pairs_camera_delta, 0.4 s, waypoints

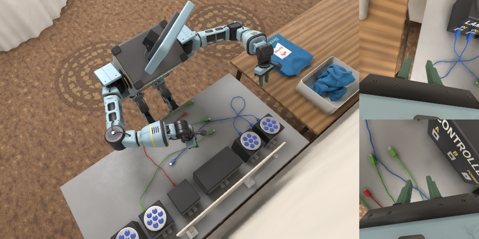R 89 126 1201, 38 38 84, 19 86 -47, 36. L 505 -223 1310, 25 68 69, -79 55 -26, 36. Base. Camera 1233, -4 -47 -88

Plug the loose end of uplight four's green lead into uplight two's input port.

R: position x=+98 y=-70 z=+75 rotation rx=-1.2 ry=-10.5 rz=-18.9 | L: position x=+0 y=+0 z=+0
